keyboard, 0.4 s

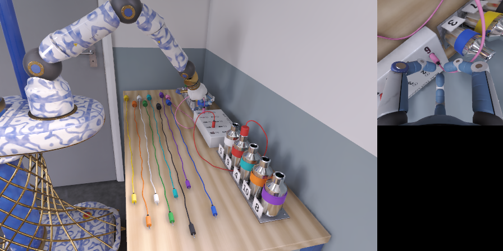R 100 457 1087, 38 80 47, 57 -60 56, 18, tips 0 -17 133, 15 8 133, -14 8 132. Base. Camera 559, 3 47 88, 100 -6 0

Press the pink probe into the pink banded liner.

> a9 r32 s12 z10
